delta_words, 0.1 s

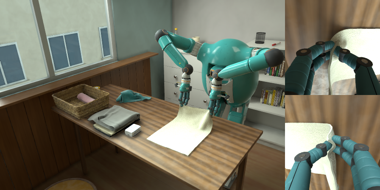R 231 694 1398, -15 98 -16, 65 22 72, 0, tips 0 -9 146, 12 7 148, -12 5 148. L 390 694 1257, -13 98 -14, -65 -19 -74, 0, tips 0 10 145, 12 -4 146, -12 -3 146. Base. Camera 1557, -2 40 92, 100 6 0

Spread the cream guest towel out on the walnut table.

R right 15 down 22 away 17 tipaway 4 tipright 4t500516492i500486494m500487494 L right 15 down 21 away 18 tipaway 4 tipright 4t500490495i500509497m500507497 B500500500
